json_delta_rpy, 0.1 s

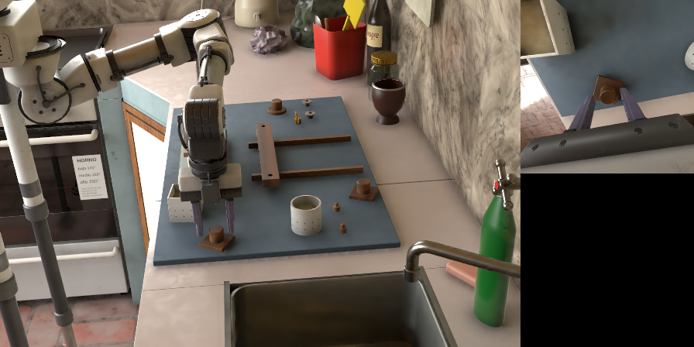R 585 -288 47, 0 0 -100, 100 0 0, 46. Base. Camera 641 -1421 767, 3 88 -48, 100 -6 -6

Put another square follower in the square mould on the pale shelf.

{"arm": {"grip": 0.18}}
